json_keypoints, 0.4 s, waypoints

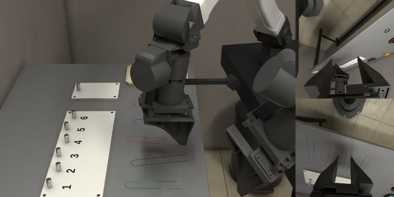R 372 5 51, 14 -1 -99, -3 100 -2, 36. L 292 224 108, 46 -40 -79, 75 65 12, 75. Camera 533 762 619, -10 -84 -53, -99 13 -2
{"right": {"points": [355.1, 6.5, 169.3, 372.9, -22.5, 51.0, 371.2, 33.0, 50.1]}, "left": {"points": [236.5, 272.0, 203.1, 327.9, 255.1, 113.5, 256.3, 193.7, 102.4]}}

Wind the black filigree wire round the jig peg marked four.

{"right": {"points": [366.2, 6.3, 163.8, 377.6, -24.2, 45.0, 376.9, 31.4, 43.7]}}
